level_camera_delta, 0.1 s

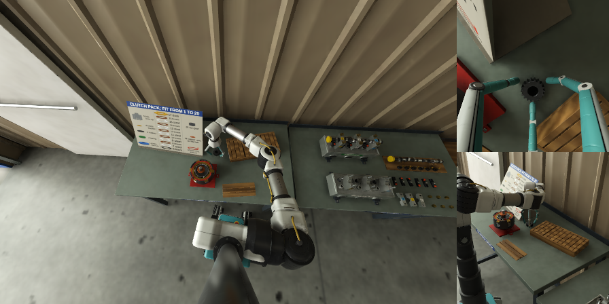R -89 1102 514, 0 100 0, 93 0 36, 67, tips 0 -40 199, 35 20 199, -35 20 199. Base. Camera 1117, 0 91 42, 100 0 0

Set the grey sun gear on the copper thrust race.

R500500500500500500483t500510500i491495500m509495500 B500500500
